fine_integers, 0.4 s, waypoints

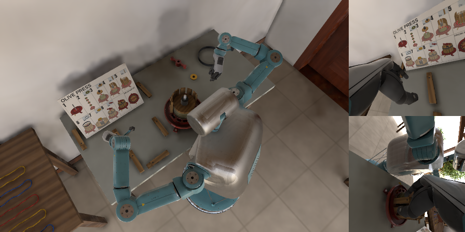R 301 -363 969, 30 22 -93, -52 85 3, 19, tips 15 23 125, 15 71 126, 6 43 74. L 584 221 922, 2 -18 -98, -100 -9 0, 30, tips 15 -15 125, 15 -78 126, 7 -43 74. Base. Camera 114 457 2107, 20 -39 -90, -88 -48 1
30057,-36251,96869,-7511,26738,1807,1904,1458,2293,12454,1517,7073,12568,646,4320,7379,58380,22065,92226,22253,-20286,2017,3032,1453,-1550,12455,1499,-7830,12555,667,-4335,7393,0,0,0

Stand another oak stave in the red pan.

28834,-41778,96449,-2398,29825,427,2051,1470,2264,12457,1514,7112,12564,643,4341,7390,63578,17822,88756,26926,-15139,1316,3021,1464,-1527,12455,1501,-7834,12553,665,-4370,7329,5,18,-1
